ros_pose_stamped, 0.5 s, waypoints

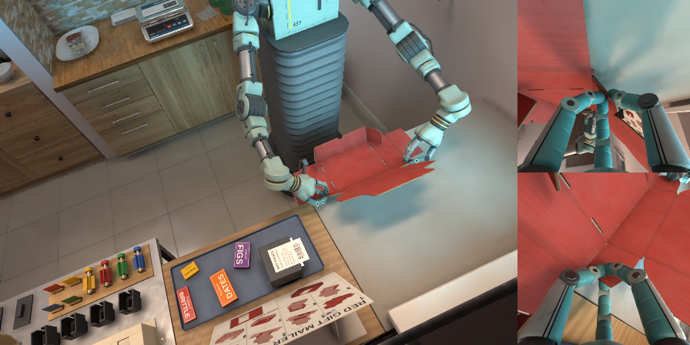R 640 -208 821, 15 65 -74, 89 23 39, 1, tips 0 -5 145, 6 3 146, -12 8 146. L 645 140 822, 13 -66 -74, 83 48 -28, 2, tips 0 15 145, 5 -4 145, -4 -5 146. Base. Camera 1121 -488 1802, -57 8 -82, 36 92 -16
right_pose: {position: {x: 0.6397, y: -0.2077, z: 0.8206}, orientation: {x: -0.521, y: -0.775, z: -0.334, w: 0.128}}
right_gripper: {position: 0.0010}
right_thumb: {thumb_x: 0.0000, thumb_y: -0.0045, thumb_z: 0.1450}
right_index: {index_x: 0.0062, index_y: 0.0026, index_z: 0.1456}
right_middle: {middle_x: -0.0118, middle_y: 0.0078, middle_z: 0.1463}
left_pose: {position: {x: 0.6448, y: 0.1403, z: 0.8223}, orientation: {x: 0.424, y: 0.831, z: -0.285, w: 0.222}}
left_gripper: {position: 0.0025}
left_thumb: {thumb_x: 0.0000, thumb_y: 0.0146, thumb_z: 0.1447}
left_index: {index_x: 0.0052, index_y: -0.0042, index_z: 0.1454}
left_middle: {middle_x: -0.0043, middle_y: -0.0047, middle_z: 0.1460}
base: {forward: 0.0000, left: 0.0000, turn_left: 0.000}

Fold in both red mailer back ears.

right_pose: {position: {x: 0.6105, y: -0.1983, z: 0.8342}, orientation: {x: -0.615, y: -0.737, z: -0.276, w: 0.054}}
right_gripper: {position: 0.0310}
right_thumb: {thumb_x: 0.0000, thumb_y: 0.0185, thumb_z: 0.1284}
right_index: {index_x: -0.0247, index_y: -0.0144, index_z: 0.1176}
right_middle: {middle_x: 0.0195, middle_y: -0.0112, middle_z: 0.1199}
left_pose: {position: {x: 0.6108, y: 0.1272, z: 0.8375}, orientation: {x: 0.308, y: 0.913, z: -0.177, w: 0.201}}
left_gripper: {position: 0.0272}
left_thumb: {thumb_x: 0.0000, thumb_y: -0.0086, thumb_z: 0.1303}
left_index: {index_x: -0.0238, index_y: 0.0137, index_z: 0.1184}
left_middle: {middle_x: 0.0254, middle_y: 0.0150, middle_z: 0.1173}
base: {forward: -0.0001, left: 0.0000, turn_left: 0.000}
